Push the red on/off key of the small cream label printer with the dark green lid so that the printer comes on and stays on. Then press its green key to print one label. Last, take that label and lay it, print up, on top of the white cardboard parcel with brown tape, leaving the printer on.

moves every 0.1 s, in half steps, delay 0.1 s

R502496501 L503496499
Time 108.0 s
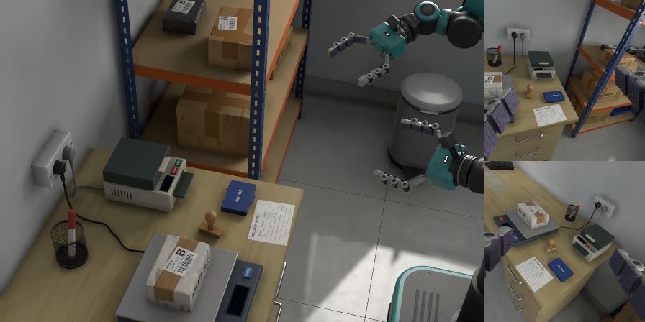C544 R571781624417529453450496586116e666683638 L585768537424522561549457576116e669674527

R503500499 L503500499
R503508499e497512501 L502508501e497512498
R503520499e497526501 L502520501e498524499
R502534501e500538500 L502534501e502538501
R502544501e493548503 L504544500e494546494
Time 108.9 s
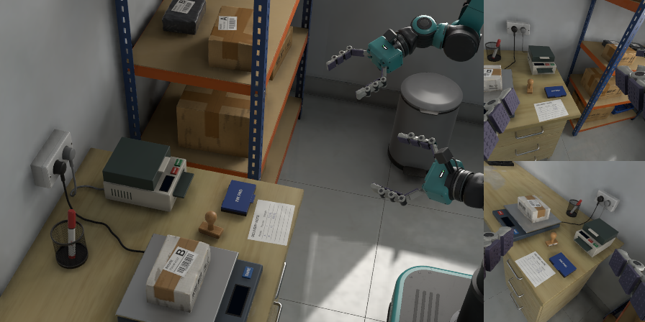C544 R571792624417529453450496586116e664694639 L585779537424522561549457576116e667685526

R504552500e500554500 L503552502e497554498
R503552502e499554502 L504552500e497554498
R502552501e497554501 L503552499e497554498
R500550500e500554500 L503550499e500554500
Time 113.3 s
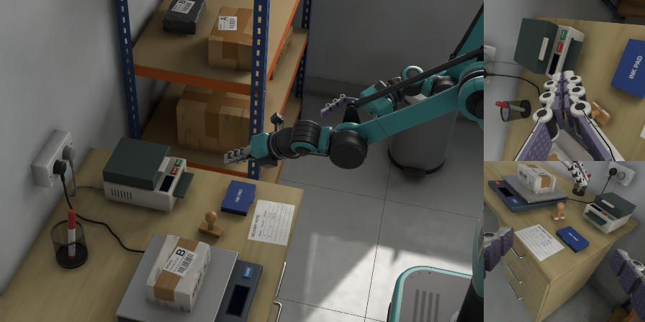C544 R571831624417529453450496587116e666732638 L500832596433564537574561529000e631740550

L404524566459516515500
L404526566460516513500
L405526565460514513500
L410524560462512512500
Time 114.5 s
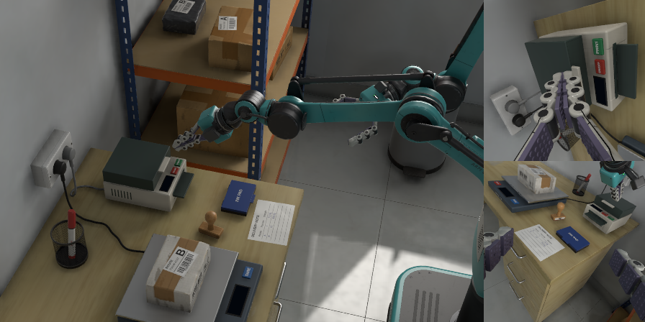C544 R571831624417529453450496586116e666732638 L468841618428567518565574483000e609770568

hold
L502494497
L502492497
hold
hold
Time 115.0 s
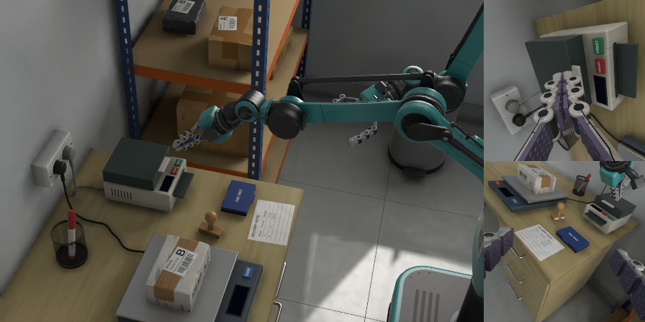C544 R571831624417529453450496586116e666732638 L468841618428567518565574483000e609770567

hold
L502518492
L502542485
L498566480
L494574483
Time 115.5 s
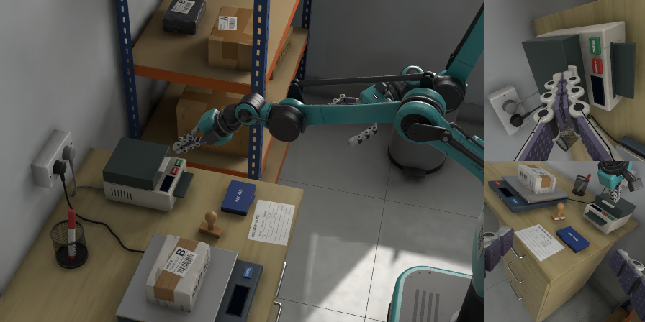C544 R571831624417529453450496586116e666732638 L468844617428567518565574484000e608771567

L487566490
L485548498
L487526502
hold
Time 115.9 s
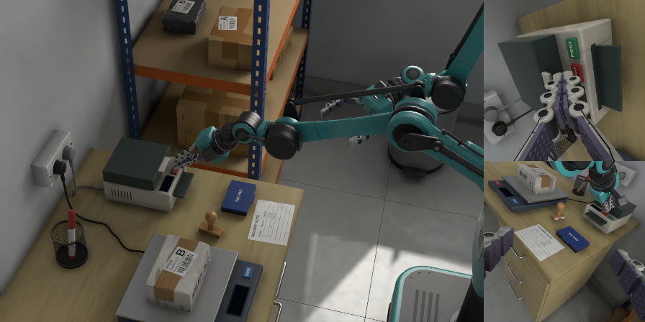C544 R571831624417529453450496586116e666732638 L466856615428567518565574484000e605778567

hold
hold
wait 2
L500500500
L500504500
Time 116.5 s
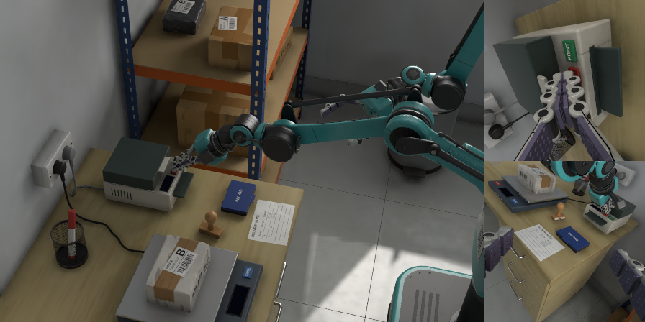C544 R571831624417529453450496586116e666732638 L465858615428567518565574484000e604780568

L500506500
L503506499
L503506499
L503508499
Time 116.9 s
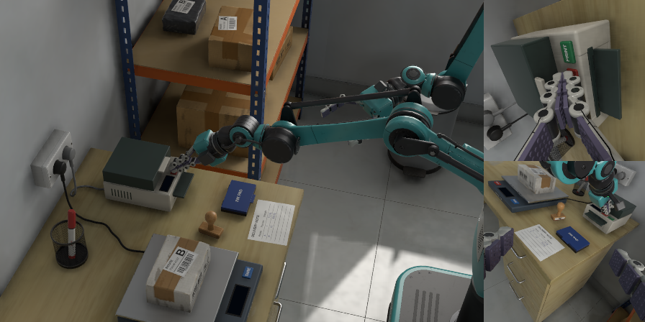C544 R571831624417529453450496586116e666732638 L465859615428567518565574484000e604781568

L501510498
L501496498
hold
hold
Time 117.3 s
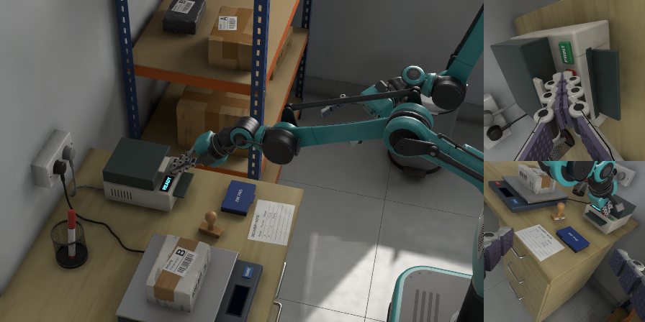C544 R571831624417529453450496586116e666733638 L465860615428566518564575484000e603782568

hold
hold
hold
L504490498
L507482500
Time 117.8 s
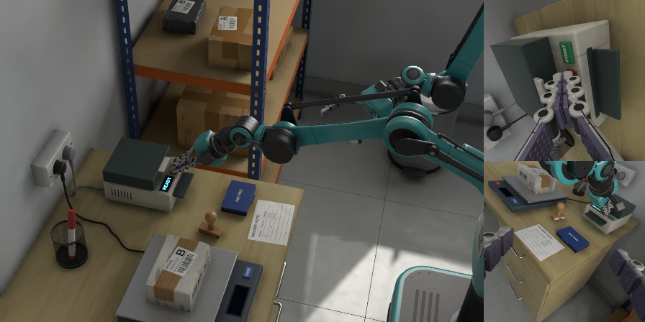C544 R571831624417529453450496586116e666732638 L465860615428567518565574484000e604782568

L509478508
L512482519
L512488531
L511494537
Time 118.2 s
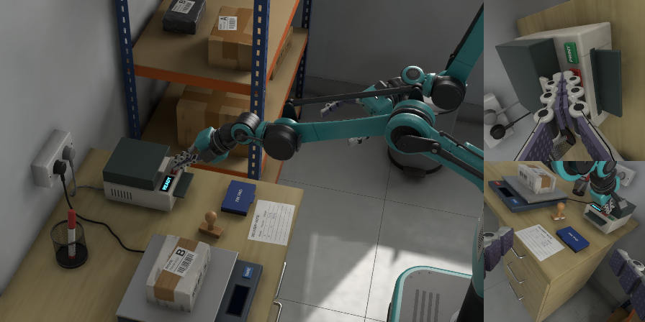C544 R571831624417529453450496586116e666732638 L466857617428567518565574484000e605779568

L507500535
L502506527
hold
hold
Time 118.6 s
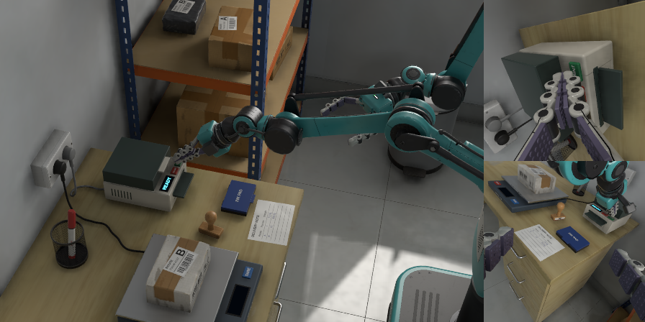C544 R571831624417529453450496586116e666732638 L467857623428567518565574483000e605781571

hold
hold
L503498499
L503502499
L503506499
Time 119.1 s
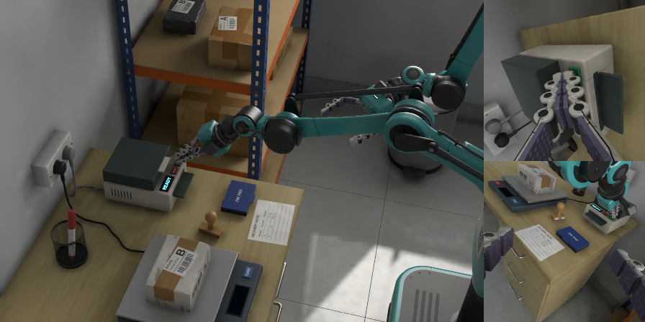C544 R571831624417529453450496586116e666732638 L467858623428567518565574483000e605782571

L503506499
L503506499
L503508499
L503510499
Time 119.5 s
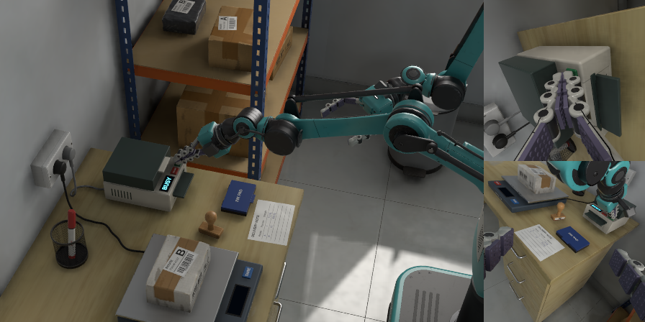C544 R571831624417529453450496586116e666732638 L467859624428567518565574484000e605783571

L501496498
hold
hold
hold
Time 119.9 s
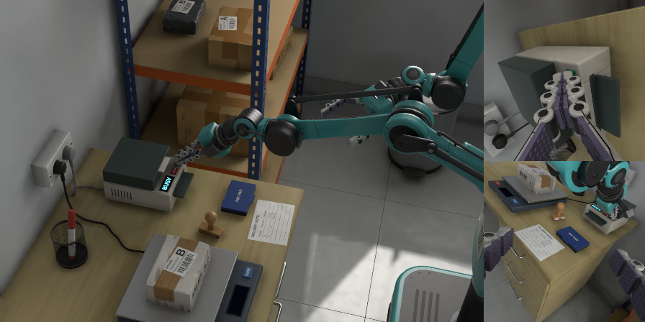C544 R571831624417529453450496586116e666733638 L467860624428567518565574484000e605783571

hold
hold
L504496498500500500510
L515486490500500500507
L528476480500500500521
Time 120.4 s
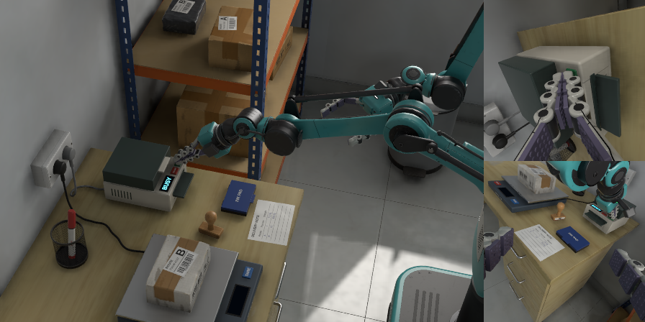C544 R571831624417529453450496586116e666732638 L467859624428567518565574484000e605782571

L542476460501500503500
L552484445501500503532
L557496436501500503500
L555506435501502503506
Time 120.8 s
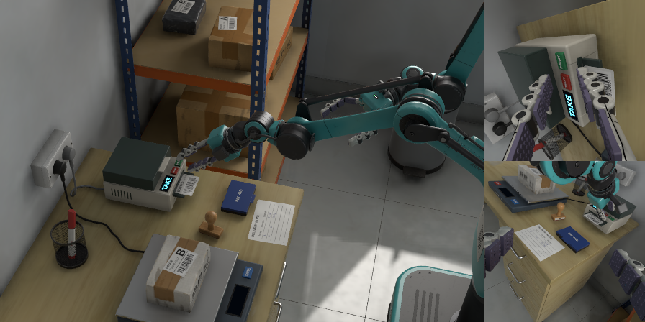C544 R571831624417529453450496586116e666732638 L475857616427566519564575484036e608772569

L545524445
L529538459501500503500
L516546477
L508542486
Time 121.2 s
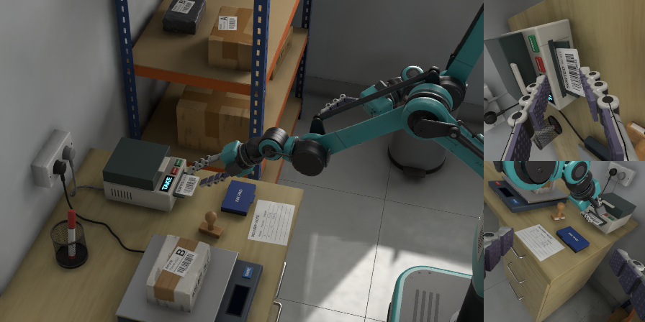C544 R571831624417529453450496586116e666733638 L482862607426564520562577484040e611765565

L504528493
hold
hold
hold
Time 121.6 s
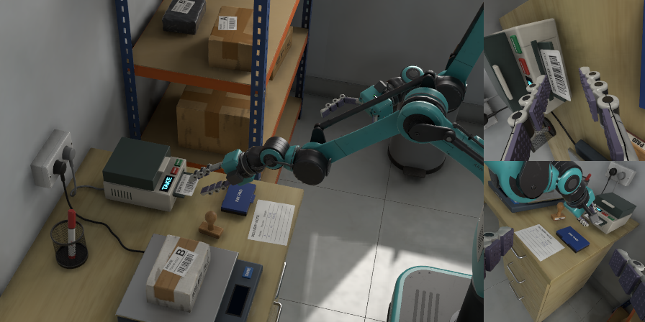C544 R571831624417529453450496586116e666732638 L482867606426564519562577484040e609768565

L501496498
L498496499
L492498502
L484498504
L478500506
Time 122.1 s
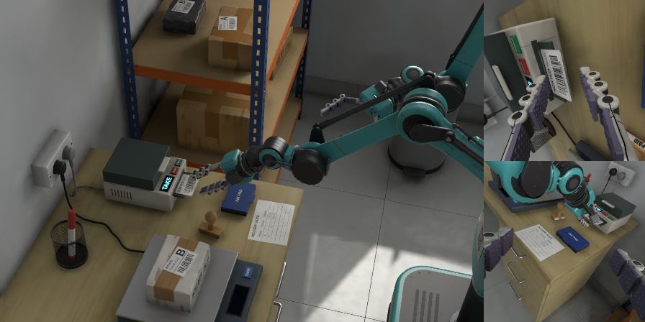C544 R571831624417529453450496586116e666732638 L482867606426564519562577484040e609769565

L475500506
L475500506500500500500
L478498506
L486488503
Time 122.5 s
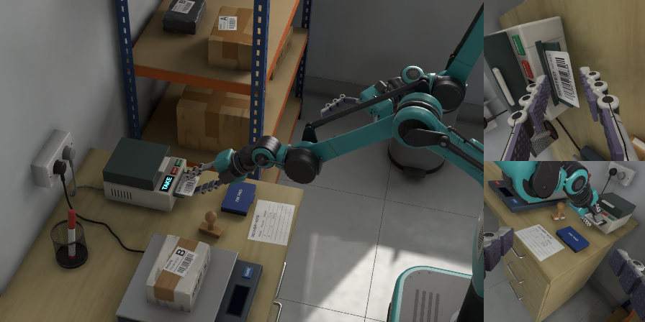C544 R571831624417529453450496586116e666732638 L477867608426564519562576484040e607772565

L495478501500500500484
L500468500
L503466499
L503476499
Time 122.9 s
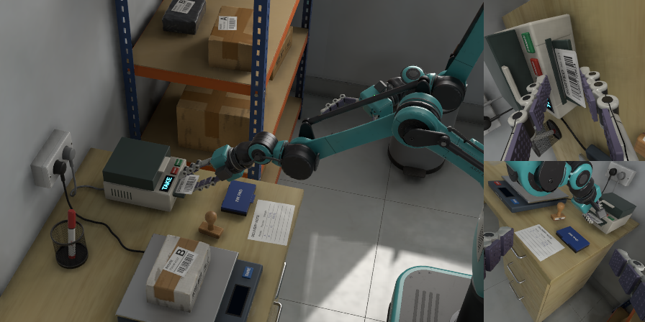C544 R571831624417529453450496586116e666732638 L475864608426565519563576484034e607772565

hold
hold
L500496500500500500476
hold
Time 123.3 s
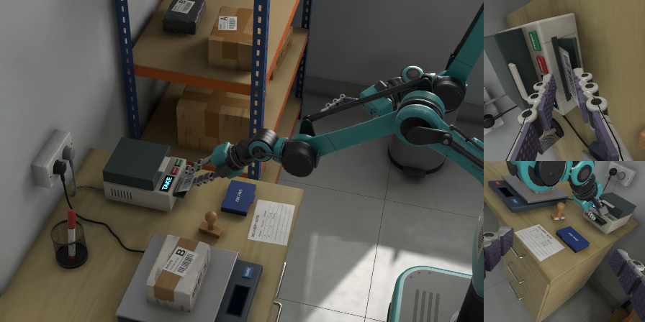C544 R571831624417529453450496586116e666732638 L475862608426565519563576484021e608771565

hold
hold
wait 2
L516480493
L529460487
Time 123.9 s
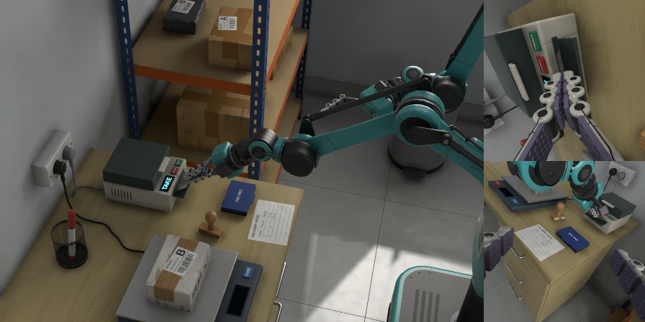C544 R571831624417529453450496586116e666732638 L475862608426565519563576484000e608771565

L537432473
L532412458
L524400440499500497500
L516400426
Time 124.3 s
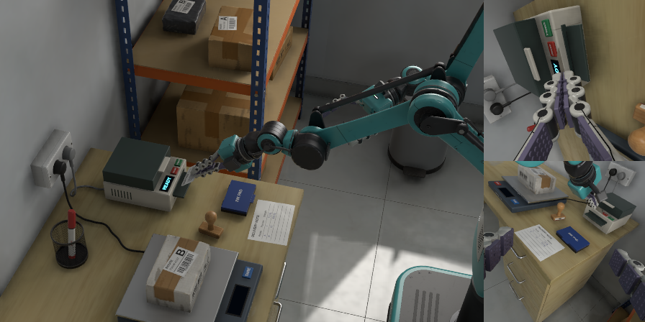C544 R571831624417528453450496586116e666732638 L480853604426565519563576484000e613761562

L509414407499500497500
L502436392
L494460378499500497500
L489480370
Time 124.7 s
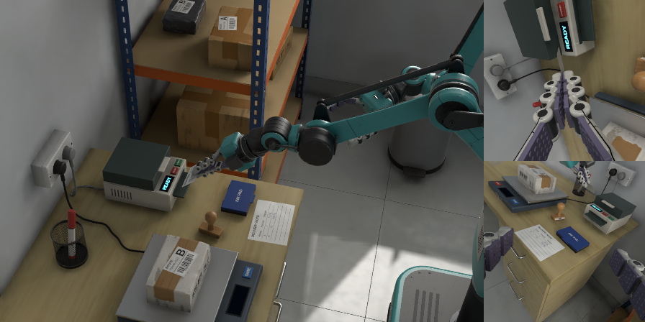C544 R571831624417528453450496586116e666733638 L482837586428566519564575483000e620750554

L488490369
L488494369
L488494369498500499500
L486494371
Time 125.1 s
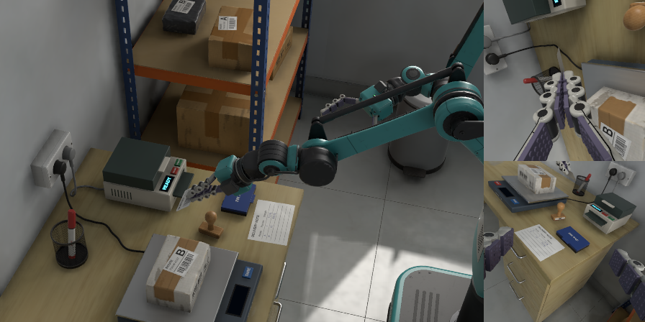C544 R571831624417529453450496586116e666733638 L480835563428567519565574483000e620748544

L487496373499500497500
L489500379
L491506390498498499500
L494512401498498499500
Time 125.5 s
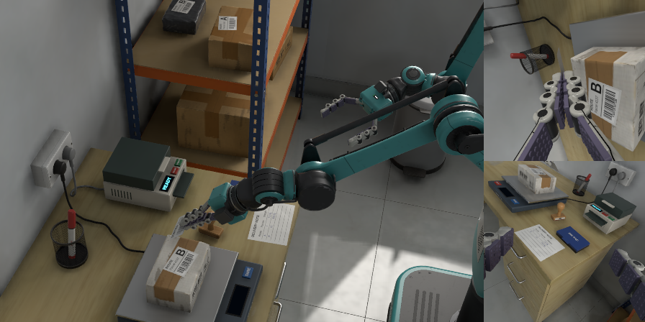C544 R571831624417529453450496586116e666733638 L477835540429568519566573483000e618749535

L497514419
L500512434
L500506461500500500500
L501500482
